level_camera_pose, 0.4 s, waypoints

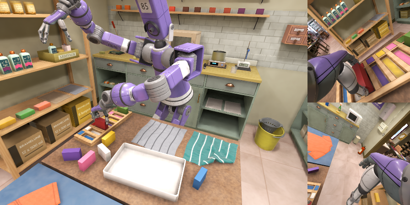R -473 131 878, 0 100 0, -72 0 -69, 96, tips 15 -12 123, 21 106 124, 4 106 125, -13 107 122. L -292 574 835, 0 100 0, 88 0 -47, 74, tips 16 -3 125, 24 -92 125, 7 -92 125, -10 -43 56. Base. Camera 1449, 2 46 89, 100 -4 0
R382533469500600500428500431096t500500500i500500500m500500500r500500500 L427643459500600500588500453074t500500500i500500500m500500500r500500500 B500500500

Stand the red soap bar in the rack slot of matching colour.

L427647459500600500588500453059t502461494i499520499m500520497r500501500
